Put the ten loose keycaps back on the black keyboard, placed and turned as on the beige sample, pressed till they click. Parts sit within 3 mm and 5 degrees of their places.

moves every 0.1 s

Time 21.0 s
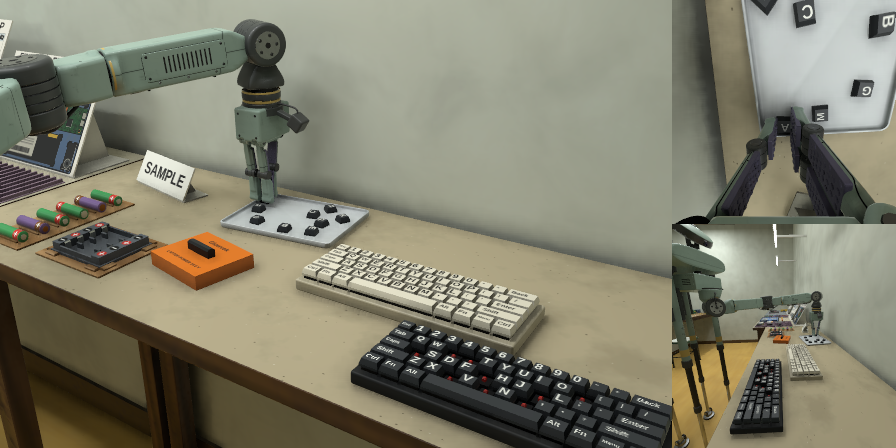C523 R468602532500600500448500415014e396548479

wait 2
R500492500e501500500
R500482500500501500500
R501469499503506499500
R503462494506511498500
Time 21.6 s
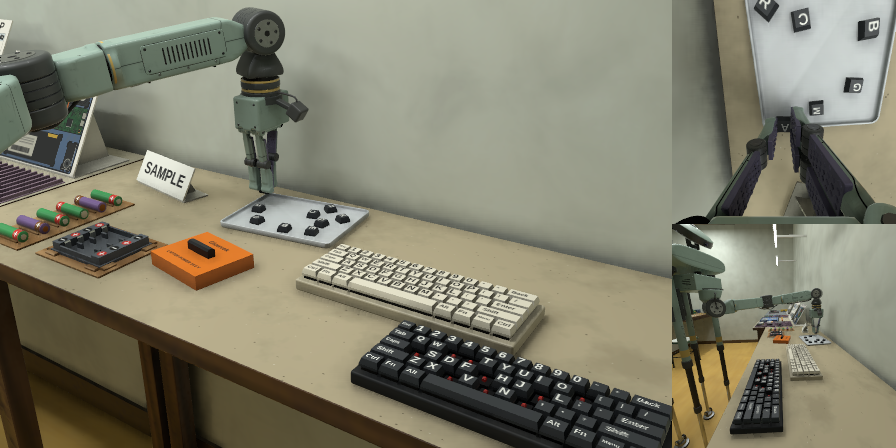C523 R469595532501600501445501416014e395546479

R510465477511516495500
R518473459515518493500
R523485447519519491500
R525492443521519489500
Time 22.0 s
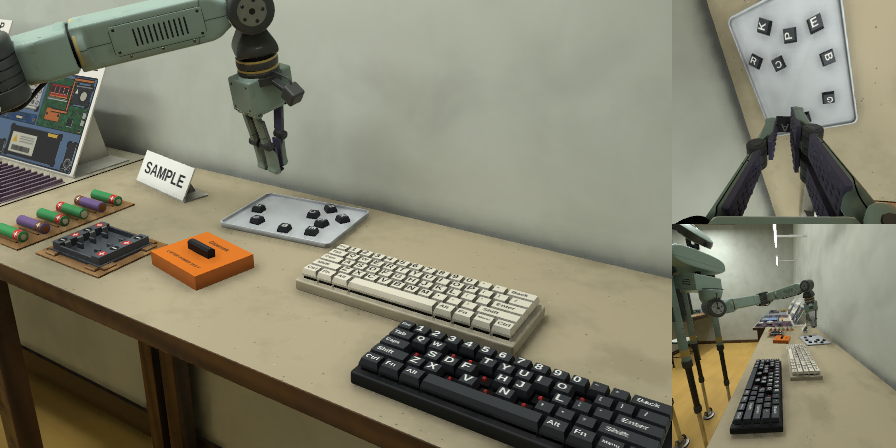C523 R475583517512597521428523434014e383541477

R526496441522519488500e472509496
R528496439522520487500e479511497
R527496441519519488500
R527498439517519490500
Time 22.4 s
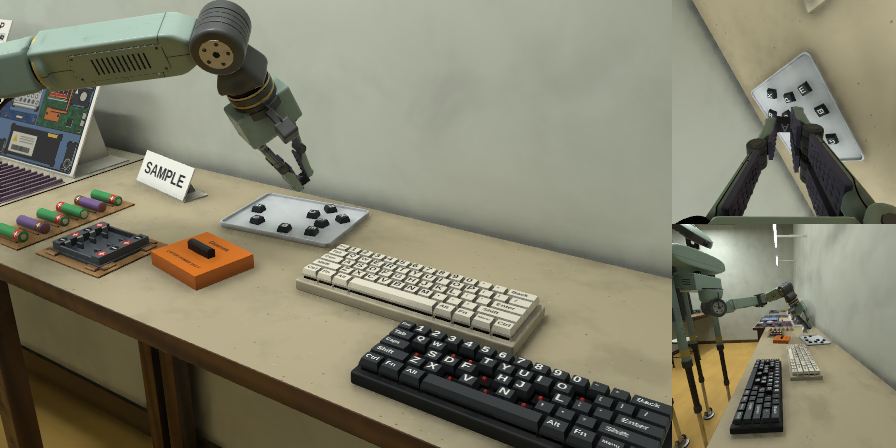C523 R485582493536583543421552467014e374544476

R527498438513519493500
R527499439508519496500
R526500438503519501500
R525501438500519506500
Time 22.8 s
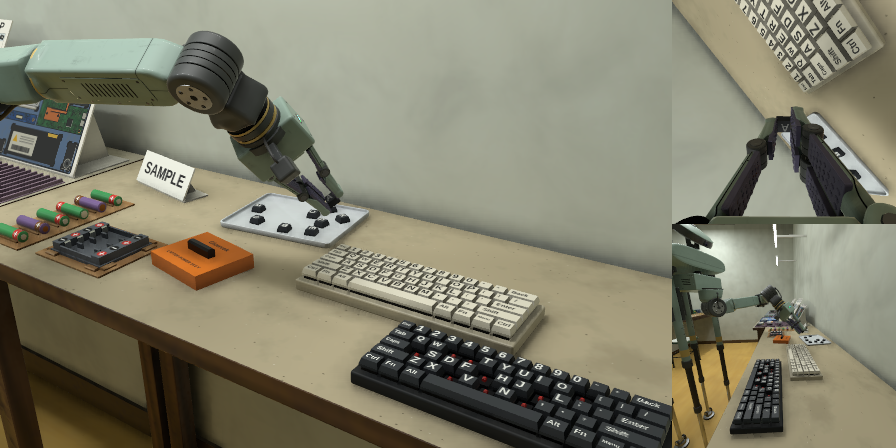C523 R496581468552574542420559495014e380543477

R525502437496519511500
R524503439493518516500e555489501
R524504439491519520500
R525504438490519524500
